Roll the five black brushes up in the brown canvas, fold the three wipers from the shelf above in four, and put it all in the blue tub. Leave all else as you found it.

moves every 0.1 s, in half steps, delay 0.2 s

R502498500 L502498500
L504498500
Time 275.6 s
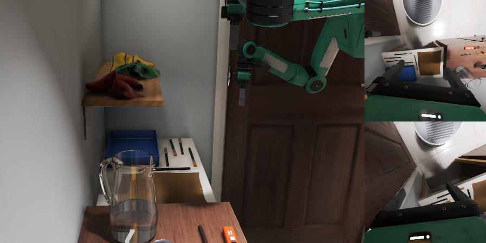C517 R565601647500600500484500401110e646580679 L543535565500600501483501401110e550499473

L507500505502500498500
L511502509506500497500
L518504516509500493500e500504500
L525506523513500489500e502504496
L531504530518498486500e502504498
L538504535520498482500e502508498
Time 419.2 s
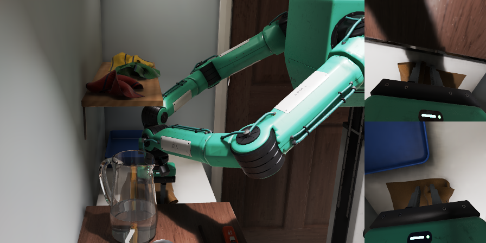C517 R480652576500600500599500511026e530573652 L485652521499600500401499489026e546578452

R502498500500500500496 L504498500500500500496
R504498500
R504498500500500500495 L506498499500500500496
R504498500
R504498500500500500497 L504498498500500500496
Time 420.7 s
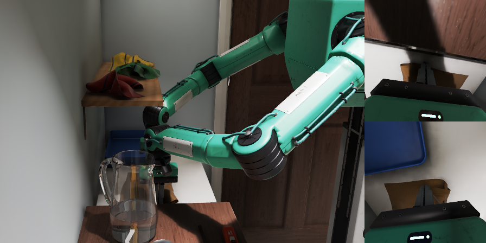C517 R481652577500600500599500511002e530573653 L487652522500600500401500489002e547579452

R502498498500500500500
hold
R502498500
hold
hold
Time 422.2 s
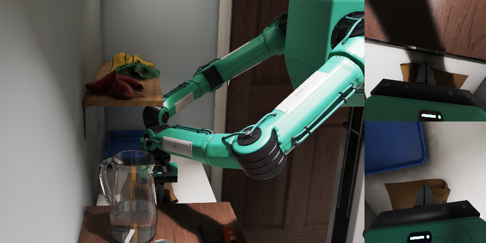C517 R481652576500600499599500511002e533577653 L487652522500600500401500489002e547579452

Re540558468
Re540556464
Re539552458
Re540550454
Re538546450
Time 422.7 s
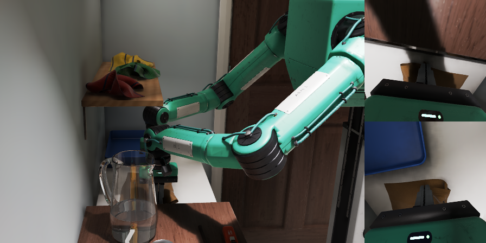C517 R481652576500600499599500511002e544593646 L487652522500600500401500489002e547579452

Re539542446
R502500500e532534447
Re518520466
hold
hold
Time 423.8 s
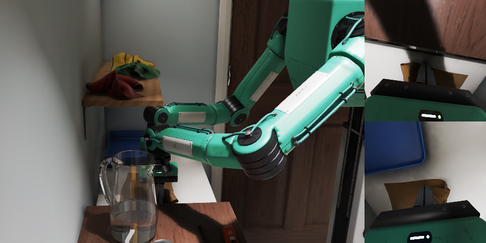C517 R481651576500600500599501511002e556606632 L487652522500600500401500489002e547579452

R508476499500500504500 L510476501500500504500
R514474500501498506500 L514474502499500506500
R520474502501498508500 L518474502499500510500
R520476502499500512500 L522478503499500512500
R524480501498500514500 L526482503499500512500
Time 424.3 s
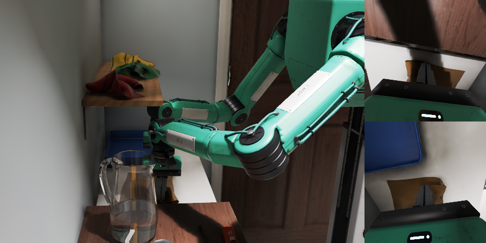C517 R484646577496600500599504511002e557606634 L489646522496600499401496489002e547577449

R528484503498500514500 L528482503499502512500
R528484503499500512500 L528484503499502512500
R528486503499500512500 L530488504499500512500
R530490504499500512500 L530490504499500512500
R530492504499500510500 L530492504499500512500
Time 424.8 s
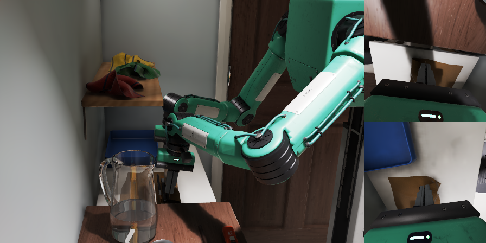C517 R490641577484599499598516511002e564608640 L496641523484599498402484490002e551577443

R528492503499500508500 L528492503499500508500
R522494503499500508500 L524494503499500506500
R518496500499500506500 L516496502499500506500
R512496499500500504500 L512496501
L508496499498500502500
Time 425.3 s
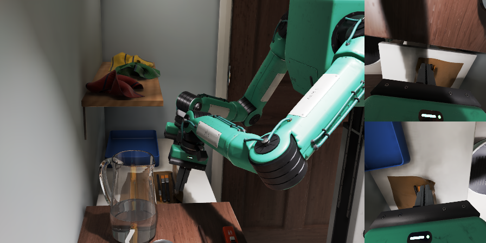C517 R497639578476597497596525511002e572610645 L503640523476597498404475490002e555579440

L504498500
R502498500
hold
hold
R506500501500500502500 L506500501502500502500
R512502501500500504500 L510502501502500504500
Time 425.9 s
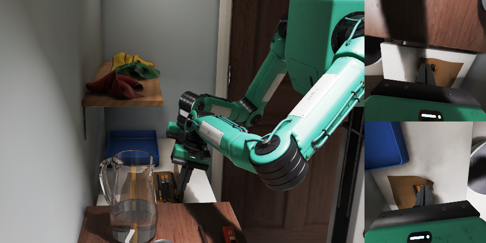C517 R498639578475597497596526510002e573610646 L504639524474597496404474490002e555579440

R518502502499500506500 L516502500499500506500e505500495
R522502503499500508500 L522504501499500508500e507502495
R526506503499500510500 L528506503499500510500
R530508504499500510500 L532508504499500510500
R532510504499500512500 L532510504499500510500
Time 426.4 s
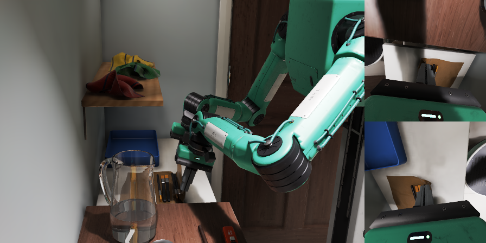C517 R501640578471595497595530510002e577610648 L507640524470595497405470490002e557579439

R532512504499500512500 L530512504499500510500
R530514502499500512500 L530514504501500512500
R528516503499500512500 L528516501501500512500
R528518503499500512500 L528518501499500512500
R526518503499500512500 L526518503499500512500
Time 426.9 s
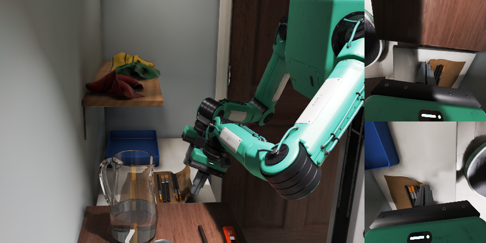C517 R509643579461592496591540510002e587611654 L515643525461592496409461490002e561583437

R522516503499500510500 L524516505499500510500
R520512502499500508500 L520512502499500508500
R516510502499500506500 L516510502499500506500
R510506501502500504500 L510508501499500506500
R506504501 L506502501
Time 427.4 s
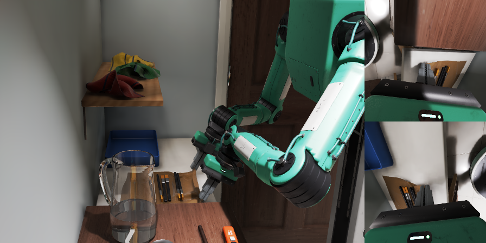C517 R515648580452587495587548509002e596611658 L521648525452588495413452490002e566588437

hold
hold
hold
R502498498500500500510
R502496498500500500507
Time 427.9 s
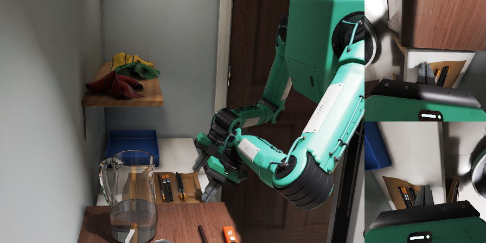C517 R517649580450587495586550509002e598611658 L522649525450586495414450491002e568589437

hold
R500498500
R500498500500500502507
hold
hold
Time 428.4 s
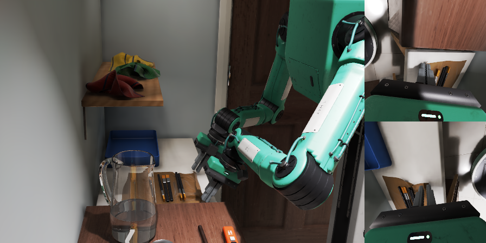C517 R517649580450587495586550509008e598611658 L522649525450586495414450491002e568589437

hold
R502496500500500498506
R502492498500500496500
R502488496499500494506
R502486496501500492500
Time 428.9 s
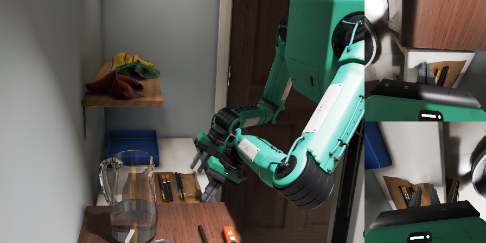C517 R517649580450587495586550509021e598611658 L522649525450586495414450491002e568589437

R499484494501500488500
R495482487502500484500e471510470
R490484479502500480500
R483488470503500476500
R476492461501500472503
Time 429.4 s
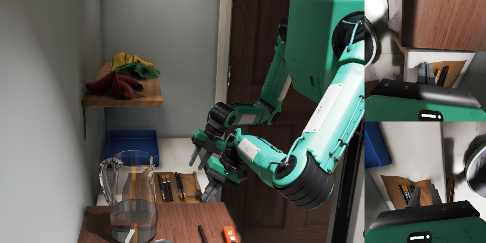C517 R516645578459591496591541510027e593612654 L522649525450586495414450491002e568589437

R469496452502500470500
R468498450503500472500
R469502452503500474500
R473504459503500478500
R478506467502500482500
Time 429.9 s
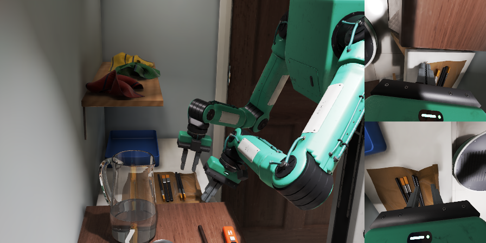C517 R509644567484599498598516511030e576614637 L522649525450586495414450491002e568589437

R485508476502500486500
R491508487501500492500
R497508494
R500506498498500500500
R502504500
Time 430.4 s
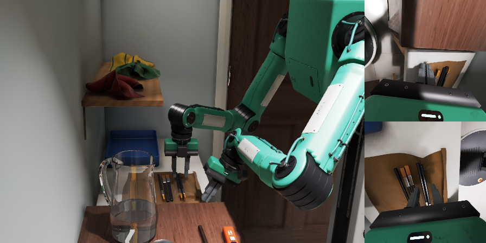C517 R503646559500600500599500511030e566612625 L522649525450586495414450491002e568589437

hold
hold
hold
R502500502
R502504502
R502508500
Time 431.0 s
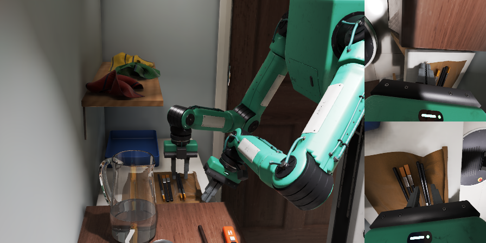C517 R503647558500600499599500511030e566612625 L522649525450586495414450491002e568589437

R500510500
R500510500
R502510502
R502510502
R502506502
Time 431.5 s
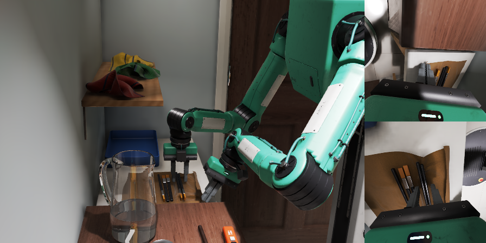C517 R503650558500600499599500511030e566612625 L522649525450586495414450491002e568589437

R502502500
hold
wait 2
R502498500500500500496
hold
R500498500500500500496
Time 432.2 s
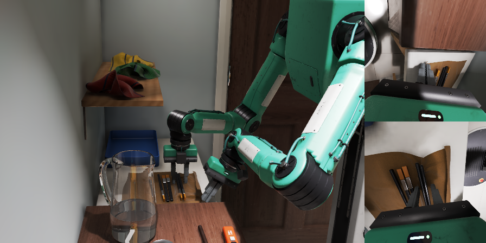C517 R503652559500600499599500511030e567612625 L522649525450586495414450491002e568589437

hold
R502498500500500500496
hold
R502498502500500500496
hold
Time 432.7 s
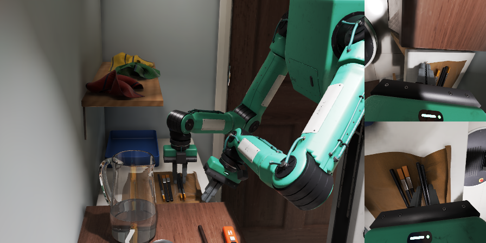C517 R503652559500600500599500511019e567612625 L522649525450586495414450491002e568589437

R502498500500500500496
R502498500
hold
hold
R502498500500500502506
hold
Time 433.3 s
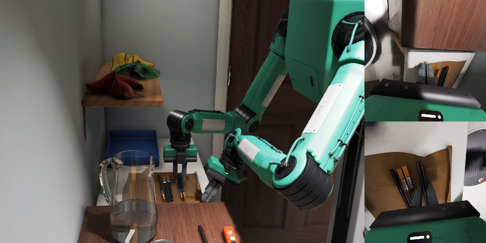C517 R503651559500600500599500511016e567612625 L522649525450586495414450491002e568589437

hold
R500496502
R500494502
R502490500
R502488500
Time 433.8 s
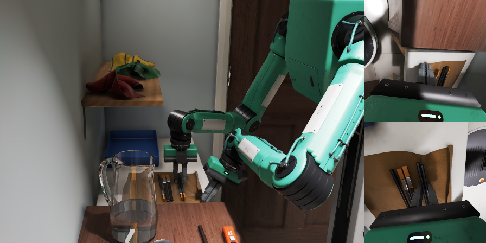C517 R503651559499600500599501511016e567612625 L522649525450586495414450491002e568589437

R502486500
R502486500
R502486500
R502488500
R502490500
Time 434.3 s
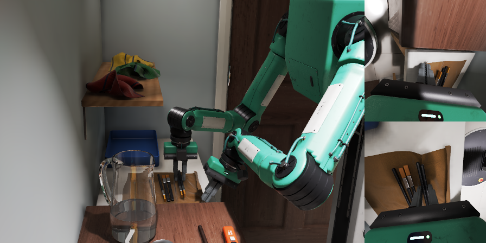C517 R503649559499600500599501511016e566612625 L522649525450586495414450491002e568589437

R502492500
hold
hold
hold
hold
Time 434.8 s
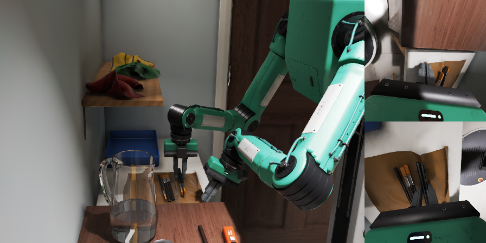C517 R503646559499600500599501511016e566612625 L522649525450586495414450491002e568589437

hold
hold
hold
hold
hold
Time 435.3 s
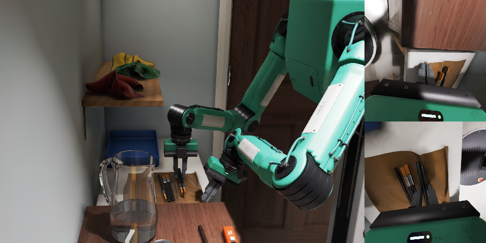C517 R503647559499600500599501511016e566612625 L522649525450586495414450491002e568589437

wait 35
R500498502
R500496504
R499494508
R499492510
R499492510
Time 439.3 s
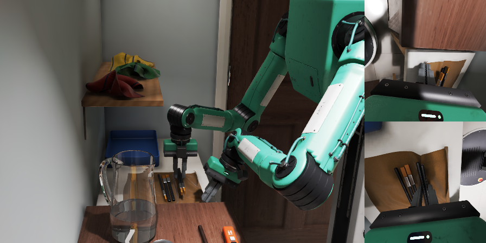C517 R503646559499600500599501511016e566612625 L522649525450586495414450491002e568589437

R499494510
R499494510
R499492510
R499492510
R499494510
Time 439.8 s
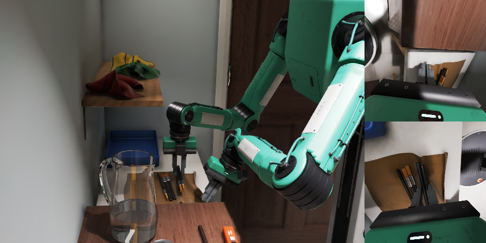C517 R502645561500600500599500511016e565612627 L522649525450586495414450491002e568589437

R499494510
R497492510
R499492508
R502496504
hold
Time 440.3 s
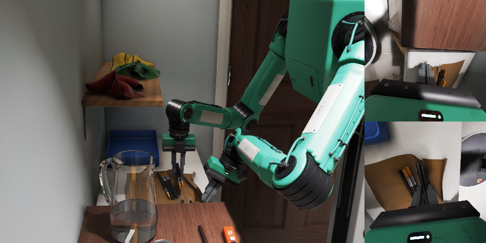C517 R501643564499600500599501511016e565611628 L522649525450586495414450491002e568589437

hold
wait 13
R502500496
R505504493
R508506487
R508508483
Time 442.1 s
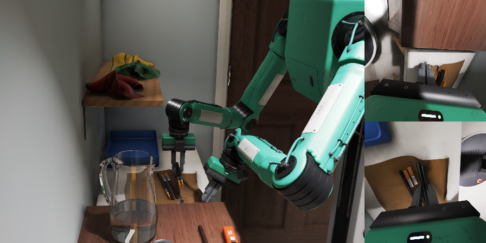C517 R501643564500600500599501511016e565611629 L522649525450586495414450491002e568589437

R508512481
R510514481
R508516485e508506483
R505516491
R504514496
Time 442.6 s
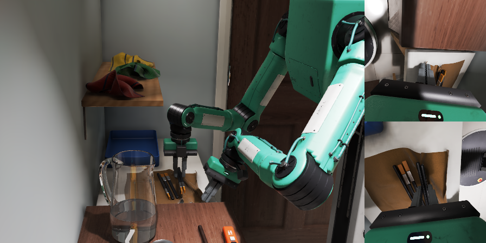C517 R503647559500600500599501511016e566612626 L522649525450586495414450491002e568589437

R502512500
R500508500
R502506500
hold
R502500502
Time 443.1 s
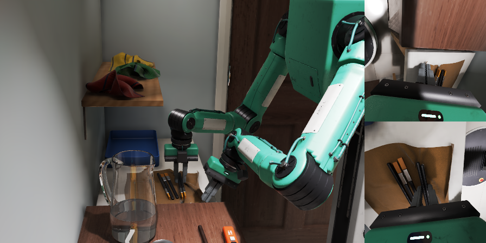C517 R503650558499600499599501511016e567613624 L522649525450586495414450491002e568589437

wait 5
R502500502
hold
hold
hold
R500498500500500500514 L502500500500500500514
hold
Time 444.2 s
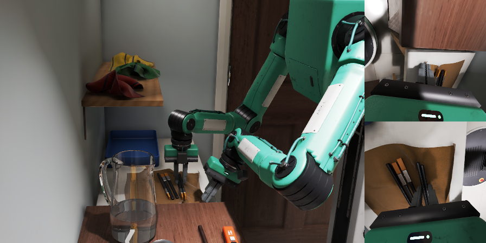C517 R503651558499600499599501511016e568613624 L522649525450586495414450491002e568589437

hold
hold
hold
hold
R502494502 L502494502500500498507
R502490502 L502488502501500494514
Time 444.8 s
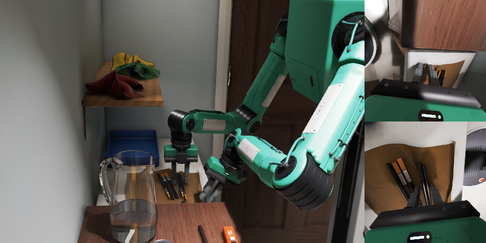C517 R503651558500600500599500511030e567613624 L522649525450586495414450491016e568589437

R502486504 L504484504499500490500
R501484506500500500503 L503482506499500488500
R501482512 L497480512502500484500
R502480518 L488482515503500478500e468484514
R501484528 L477486521503500474500
